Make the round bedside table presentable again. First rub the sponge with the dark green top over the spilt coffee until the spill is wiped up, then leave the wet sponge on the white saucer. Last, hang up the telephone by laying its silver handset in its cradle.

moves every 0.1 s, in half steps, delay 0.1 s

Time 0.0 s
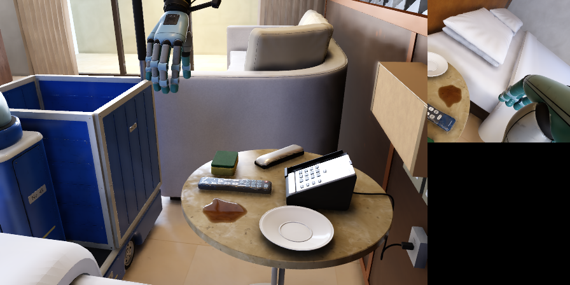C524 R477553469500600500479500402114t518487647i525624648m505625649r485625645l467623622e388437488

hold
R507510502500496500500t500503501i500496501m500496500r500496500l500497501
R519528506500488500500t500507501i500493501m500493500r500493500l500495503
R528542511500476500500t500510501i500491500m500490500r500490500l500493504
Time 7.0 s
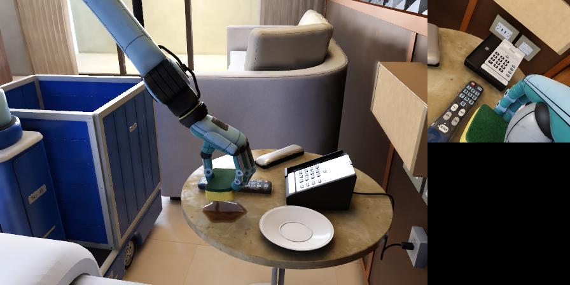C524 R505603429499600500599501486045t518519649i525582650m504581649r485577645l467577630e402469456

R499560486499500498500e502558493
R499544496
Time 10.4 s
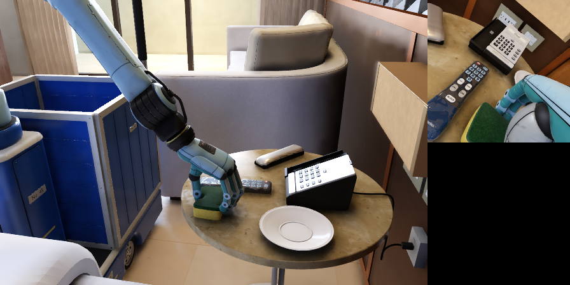C524 R499614427500600500599500487044t518519649i525581650m504580649r485576646l467577630e398479455

R563504498
R560504490
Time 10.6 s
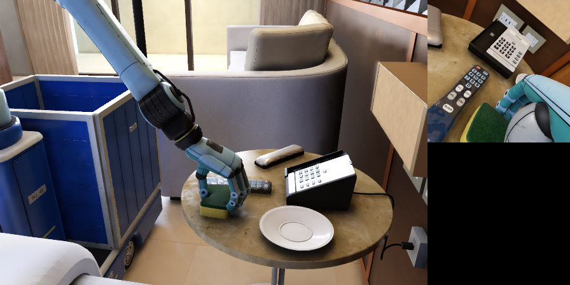C524 R503614428500600500599500487044t518518649i525581650m504580649r485576645l467577630e402478455

R551504482
R541502474
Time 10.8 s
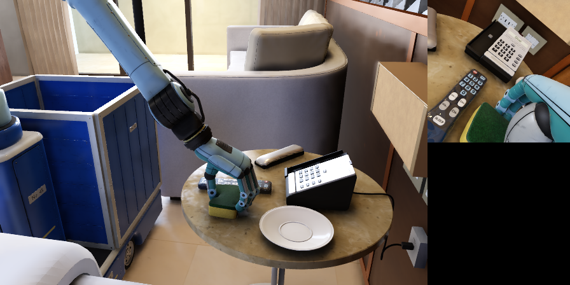C524 R508614427500600500599500487044t519518649i525581650m504580649r485576645l467577630e407478454

R523502470
R507502470e501514484
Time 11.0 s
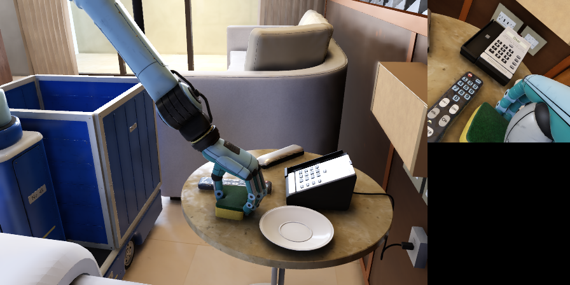C524 R511614425499600500599501487044t519518649i525581650m504580649r485576645l467577630e410479452

R499502478
hold
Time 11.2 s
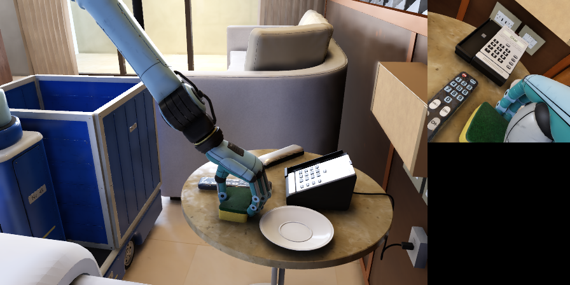C524 R513614423500600500599500487044t520518649i525581650m504580649r485576645l467577630e411479451

R498504494
hold
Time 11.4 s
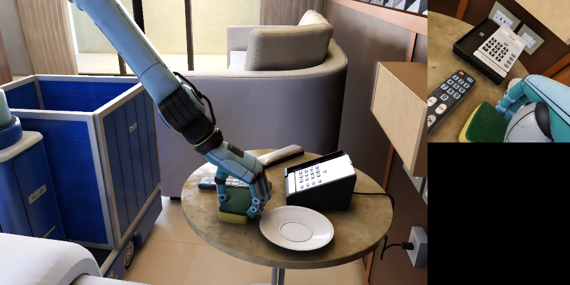C524 R513614422500600500599500487044t520518649i525581650m504580649r485576645l467577630e410480450

hold
hold
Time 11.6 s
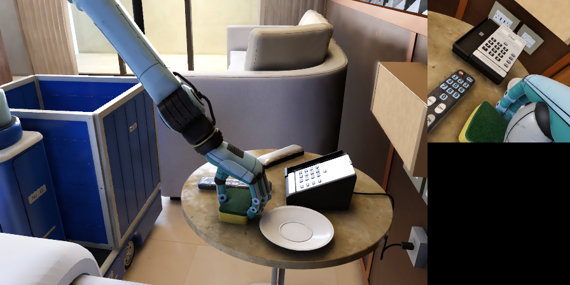C524 R512614421500600500599500487044t520518649i525581650m504580649r485576645l467577630e410480450

R499482498
R500462497500498500500
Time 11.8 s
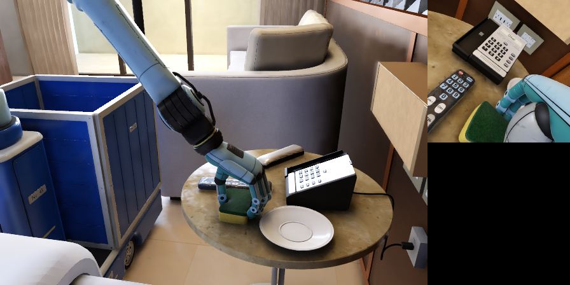C524 R512614421500600500599500487044t520518649i525581650m504580649r485576645l467577630e410480450

R508438494500488500500
R519428488500478500500
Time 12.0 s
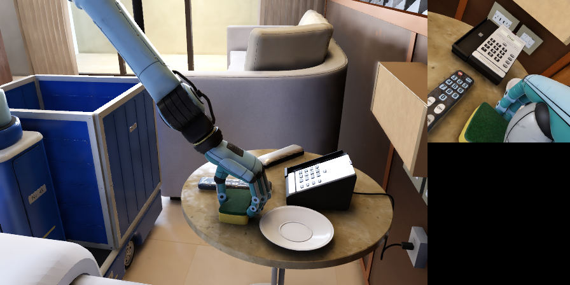C524 R512613421500600500599500487044t520518649i525581650m504580649r485576645l467577630e410478450

R533436478500466500500
R544454469500458500500
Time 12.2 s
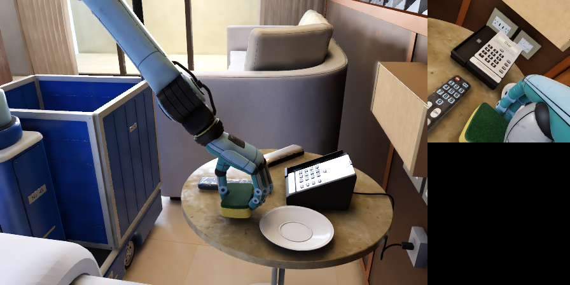C524 R513606420500600500600500491044t520518649i525581650m504580649r485576646l467577630e410474449

R552474463500454500500
R554486459501452502500
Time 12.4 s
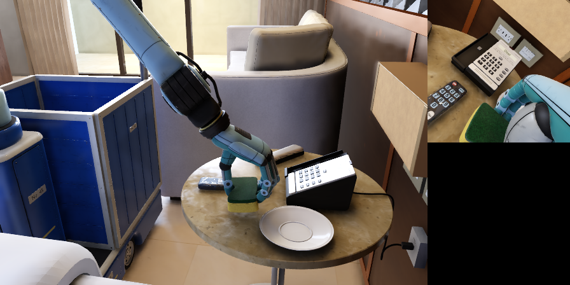C524 R516603419500600500600500499044t519519649i525581650m504580649r485576646l467577630e411473447

R557494460501452502500e543560450
R558498457500452500500
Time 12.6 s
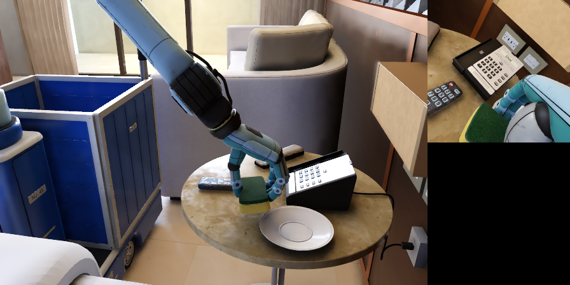C524 R521600415500600499599500516044t519519649i525581650m504580649r485576646l467577630e415475443

R559500456502454499500
R560502457502454499500
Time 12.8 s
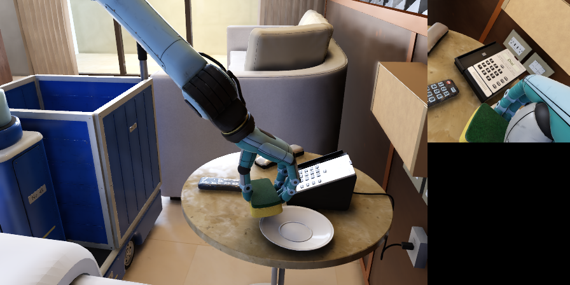C524 R526600412499600499596501529044t519519649i525581650m504580649r485576646l467577630e418481439

R559510458502454499500
R554518459500456500500
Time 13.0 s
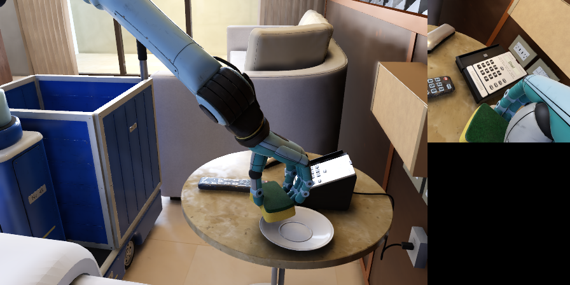C524 R530600408500600500591500541044t519519649i525581650m504580649r485576646l467577630e422487435

R545534466500466500500
R534546475500478500500
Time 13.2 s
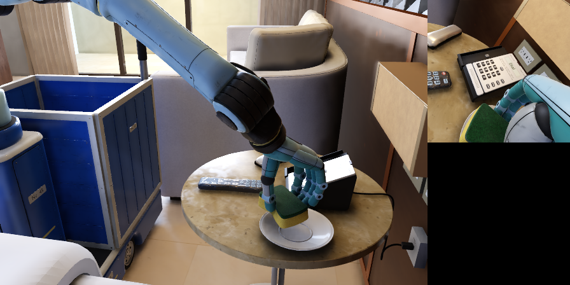C524 R535601405500600500585500552044t519519649i525581650m504580649r485576646l467577630e427494431

R521548484
R511544492502496499500m500499500
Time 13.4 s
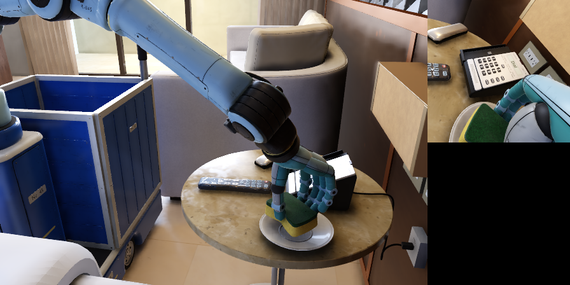C524 R538605402499600500581501559044t519519649i525581650m504580649r485576646l467577630e430501429

R503528498t498503500i500503500m500505501r500505500l500506501
R500516500t498496500i500513500m500515501r500513500l500517502
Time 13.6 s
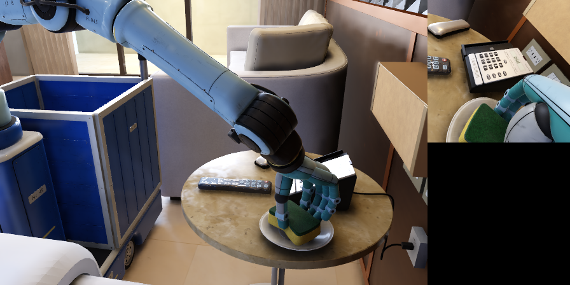C524 R539608402499600500580501561044t519519649i525581650m504580649r485576646l467577630e432505427

Rt499491500i500519500m500518500r500524499l500526500
R500502500t499492499i500516499m500516499r500520499
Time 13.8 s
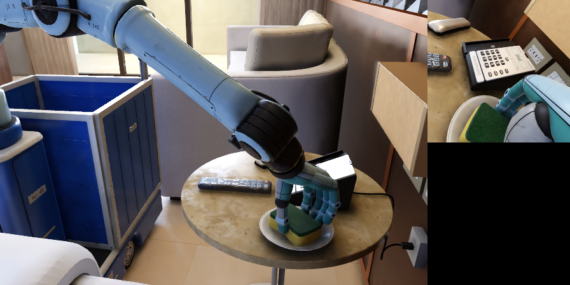C524 R539610401500600500579500561053t519517649i525588650m504587650r485583646l467585631e432506427

Rt499494499r500514499l501510498
Rt500498499i500502499r500505499l500503499
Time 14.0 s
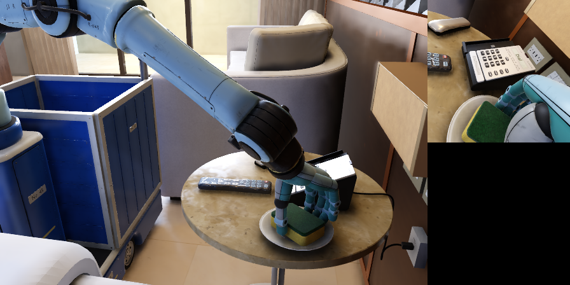C524 R539610401500600500580500561071t518511649i525600650m504599650r485599645l467602631e432506427

Rr500501500
Rr500499500l500501500
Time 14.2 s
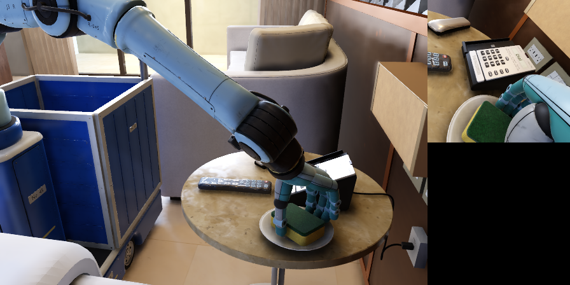C524 R539611401500600500580500561077t518509648i525603649m504603649r485604645l467605630e432506427

hold
hold
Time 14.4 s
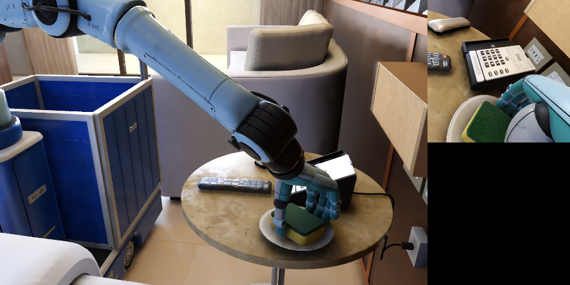C524 R539611401500600500580500561076t518509648i525602649m504603649r485604645l467605630e432506427

hold
hold
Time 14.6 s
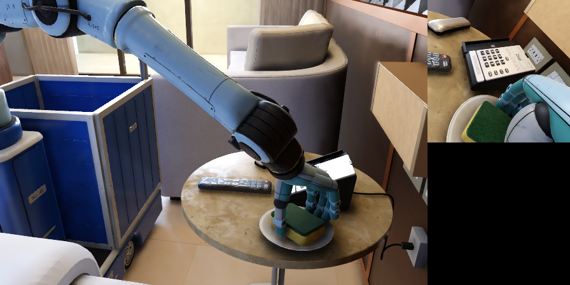C524 R539611401500600500580500561076t518509648i525602649m504603649r485603645l467606630e432506427

hold
hold
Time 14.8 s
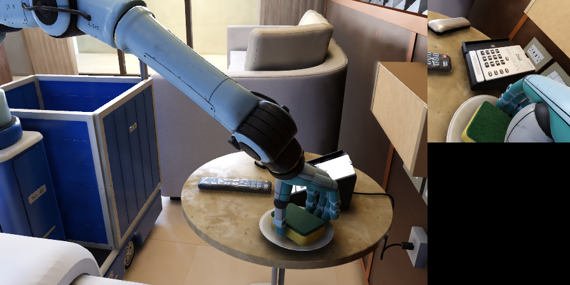C524 R539611401500600500580500561076t518509648i525602649m504603649r485603645l467606630e432506427

hold
R500478500
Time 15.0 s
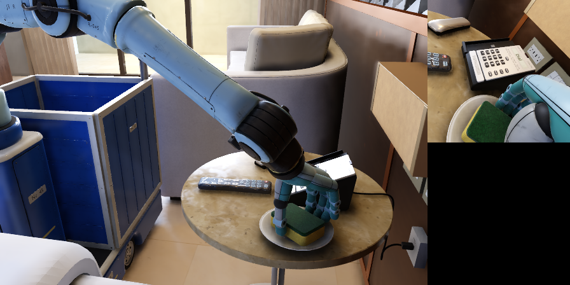C524 R539611401500600500580500561076t518509648i525602649m504603649r485603645l467606630e432506427

R498454504
R493426520499502498500
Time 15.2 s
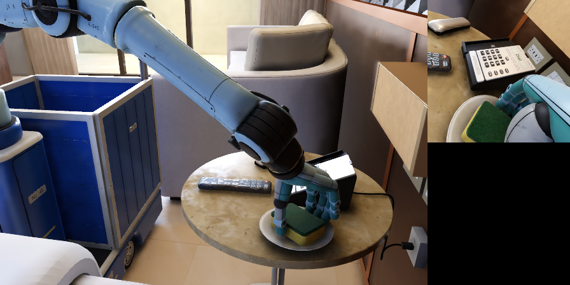C524 R539610402500600500580500561076t518509648i525602649m504603649r485603645l467606630e432506427

R485414544499508498500
R476424568498520494500
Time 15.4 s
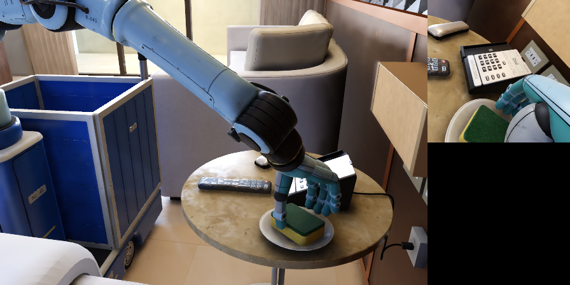C524 R539605402500600500580500560076t518509648i525602649m504603649r485603645l467606630e431502428

R469442586498532491500
R467466590499540488500
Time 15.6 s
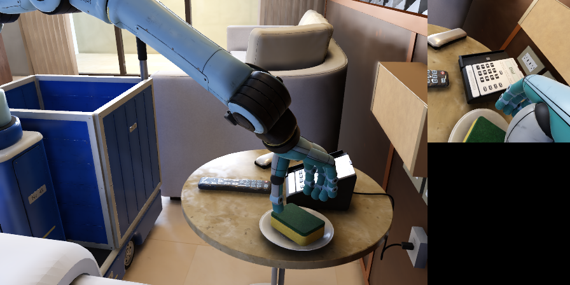C524 R538598407501600500582499557076t518509648i525602649m504603649r485603645l467606630e428494432

R466482585500546487500t500503501i500497501m500498500r500498500l500498500
R468494581500546487500t500507501i500494501m500495500r500495500l500495500e441440572
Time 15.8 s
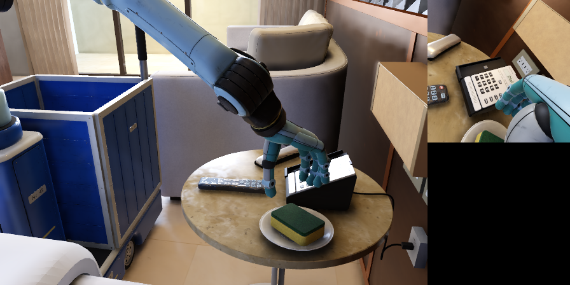C524 R536595414504600499587497548076t518509648i525602649m504603649r485603645l467606630e424485438

R468498577502548489500t500506500r500495500l500495500
R470500577502548489500i500496500m500495500r500495500l500496500
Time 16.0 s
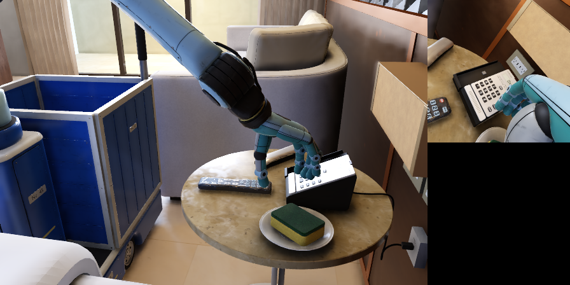C524 R534594421508600499593493536070t518512648i525599650m504601649r485601645l467603630e419479443

R472500579503548490500i500499500m500499500
R474502579504548492500t500506500i500497500m500498500
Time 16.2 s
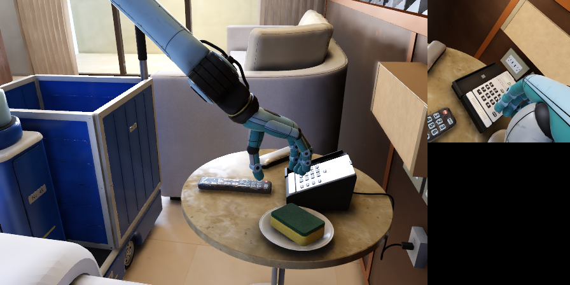C524 R532594427511599498597490524064t518515648i525596650m504598649r485598645l467600630e415476449

R480502580505546494500t499500500i500499500m500499500
R486502581505546494500t500505500i500497500m500497500
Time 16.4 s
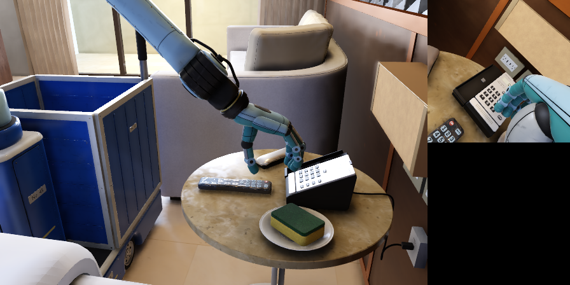C524 R530594433513599497599487510062t518517648i525595650m504597649r485596645l467599630e411474455

R493500580506546495500t500498500i500501500m500499500
R498500581506548498500
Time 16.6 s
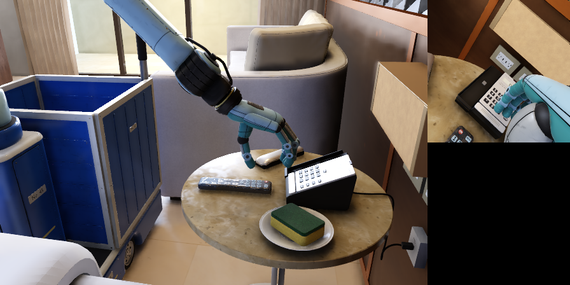C524 R529594439515599497599485497059t518518648i525594650m504596649r485596645l467599630e408474460

R506502581507548500500
R514502582507548502500
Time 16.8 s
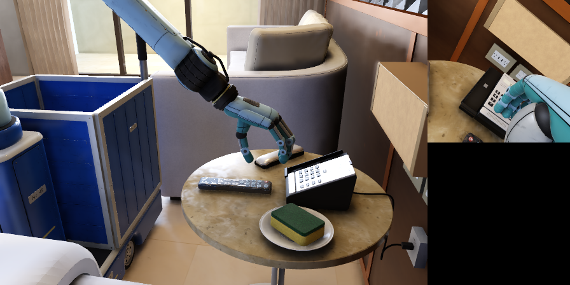C524 R528594444515599497598484487059t518518648i525594650m504595649r485596645l467599630e406475466

R520502580507546502500e539484558
R526500578506546505500e553482558
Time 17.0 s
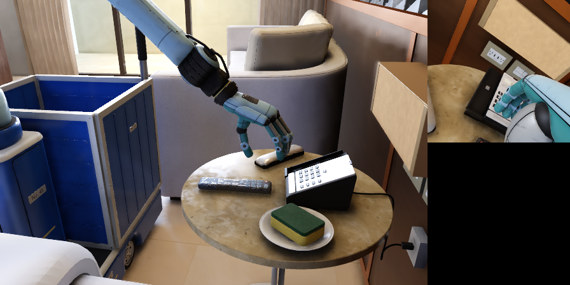C524 R529594451515599497595485474061t518517648i525595650m504595649r485596645l467599630e406474470

R530502577506546508500
R535500576507548510500
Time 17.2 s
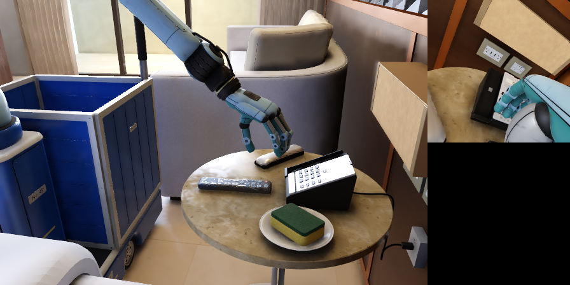C524 R531594458514599498590487458061t518517648i525595650m504595649r485596645l467599630e410473475

R536502575506548511500
R538504574506548511500
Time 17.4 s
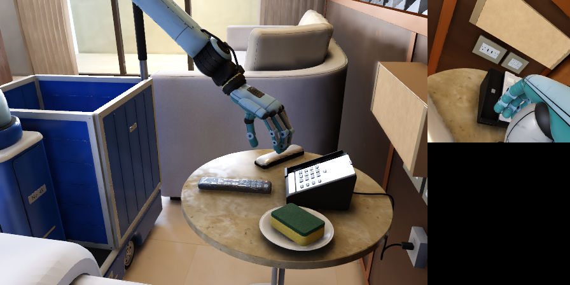C524 R534594464511599498584490446061t518517648i525595650m504595649r485596645l467599630e415472479

R539506576504546512500
R540514577504544512500
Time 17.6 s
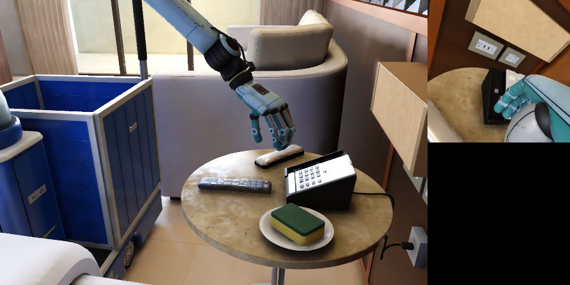C524 R537594470508600499576493435061t518517648i525595650m504595649r485596645l467599630e420473484

R542520579504540512500
R537530572503530510500
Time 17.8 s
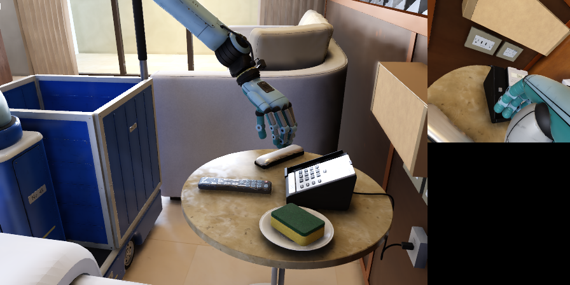C524 R540595476505600499567496426061t518517648i525595650m504595649r485596645l467599630e425477488

R530540560502518506500
R519544538
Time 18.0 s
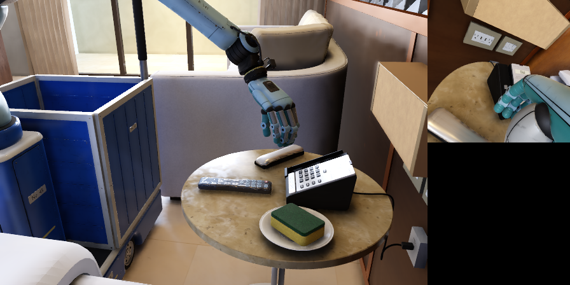C524 R543597482502600500559499419061t518517648i525595650m504595649r485596645l467599630e430482493

R510542520
R505528506500502500500
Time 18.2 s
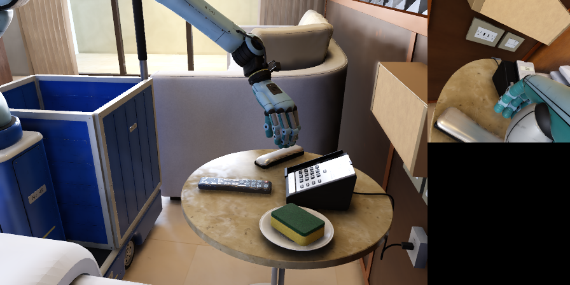C524 R545601486500600500556500417061t518517648i525595650m504595649r485596645l467599630e433486495

hold
R500504500500500500500
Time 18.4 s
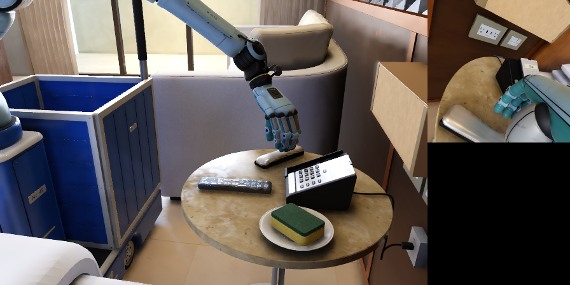C524 R545604487500600500556500417061t518517648i525595650m504595649r485596645l467599630e434488496

R500500500
hold
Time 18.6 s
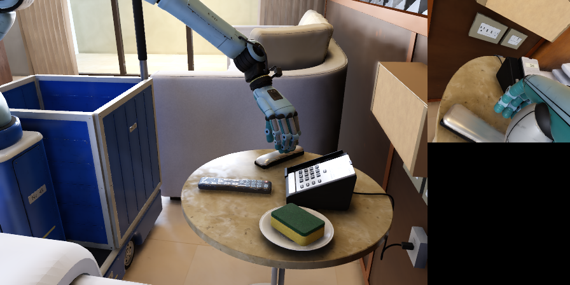C524 R545605487500600500556500417061t518517648i525595650m504595649r485596645l467599630e434489496

hold
R499518498
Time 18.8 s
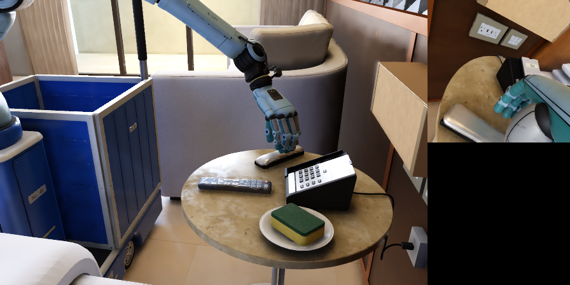C524 R545604487500600500556500417061t518517648i525595650m504595649r485596645l467599630e434489496

R496536498500502500500t500502500i500498500m500498500r500498500l500499500
R495548496t500505500i500495500m500494500r500495500l500495500
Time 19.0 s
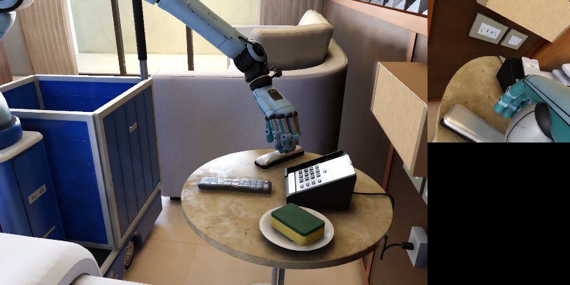C524 R546605487500600500556500417061t518517648i525595650m504595649r485596645l467599630e434489496

R496544498t500508500i500491500m500491500r500492500l500492500
R499528498t500510500i500490500m500490500r500490500l500490500
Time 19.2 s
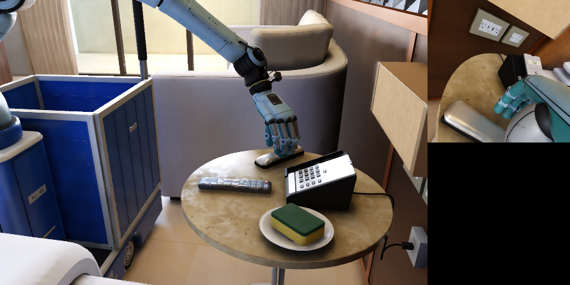C524 R545609487500600500555500417057t518519648i525593650m504593649r485594645l467597630e435491496

R497516500t500510500i500489500m500490500r500489500l500490500
Rt500510500m500495500r500494500l500490500
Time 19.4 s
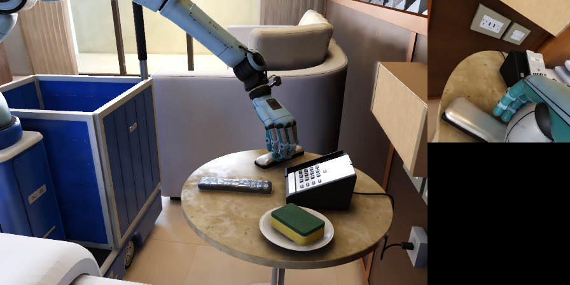C524 R545612487500600500555500417044t518524648i525586650m504586649r485588645l467590630e436493496

Rt500499499i500498499m500499499r500499500l500496500
Rt500506498i500496498m501499499r500499500l500496500
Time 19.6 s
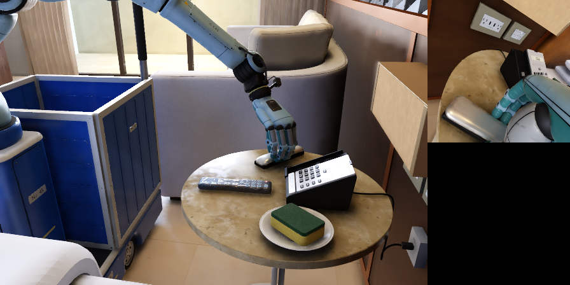C524 R545612487500600500555500417039t518526649i525583650m504583650r485583645l467583630e436493496

Rt501512497i500492498m501497499
Rt501516497i499491498m500496499r500498499
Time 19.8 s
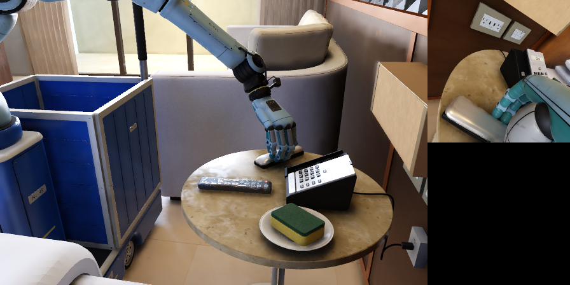C524 R545612487500600500555500417039t518526648i525582649m505583649r485583645l467581630e436493496

R500500500
Rt501516497i499491498m500495499l500499500
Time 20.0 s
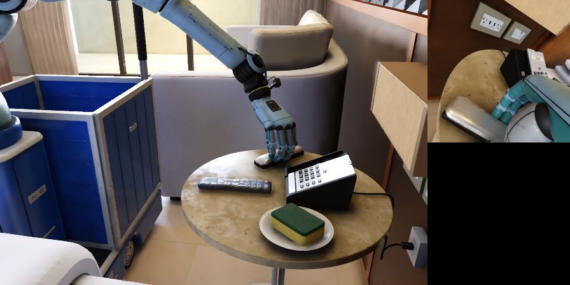C524 R545612487500600500555500417038t518527648i525582649m505583649r485583645l467580630e436493496

hold
hold
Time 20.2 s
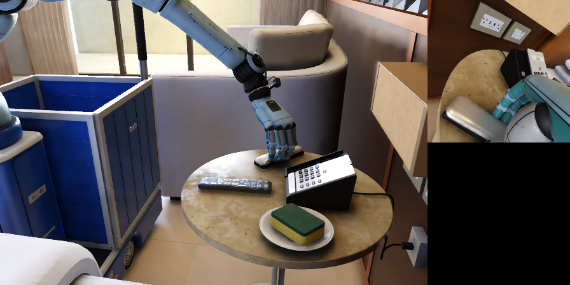C524 R545612487500600500555500417037t518527648i525582649m505583649r485583644l467579630e436493496

R500478497
R500458497500498500500
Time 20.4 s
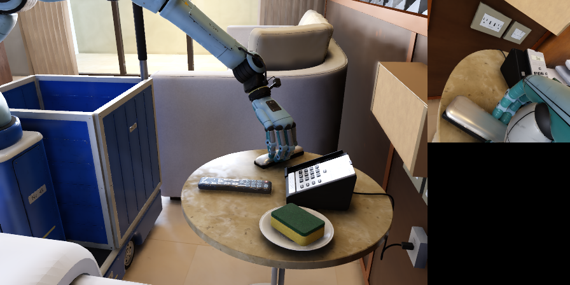C524 R545612487500600500555500417037t518527648i525582649m505582649r485583644l467579630e436493496

R504438492499488498500
R506434488499476496500
